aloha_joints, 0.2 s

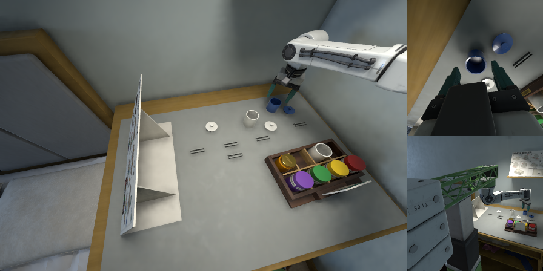R joints 51 87 -105 68 93 -74 58, 925 -269 90, 0 1 -100, -66 -75 -1, 74. Torso joints 432. Base. Head -12 58. Camera 510 181 539, 52 -11 -85, -21 -98 0
[0.892, 1.511, -1.837, 1.186, 1.621, -1.298, 1.011, 0.79, 0.432, 0.000, 0.000, 0.000, -0.208, 1.012]

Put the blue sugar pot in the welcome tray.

[0.889, 1.488, -1.844, 1.175, 1.604, -1.283, 1.008, 0.79, 0.432, 0.000, 0.000, 0.000, -0.209, 1.012]
